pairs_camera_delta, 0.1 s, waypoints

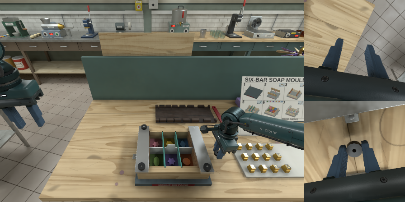R 286 224 639, 1 81 59, -6 -59 80, 26. L -341 60 416, 0 81 58, -99 9 -12, 40. Base. Head 0 36. Camera 594, 0 -81 -59

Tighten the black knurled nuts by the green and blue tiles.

R: position x=+0 y=-43 z=-31 rotation rx=-0.1 ry=+0.0 rz=+0.0 grip=-25 | L: position x=+74 y=+34 z=+21 rotation rx=+0.0 ry=-17.9 rz=-12.9 | base forward=+0 left=+0 turn_left=+0.0 | head pan=+0.2 tilt=-0.4
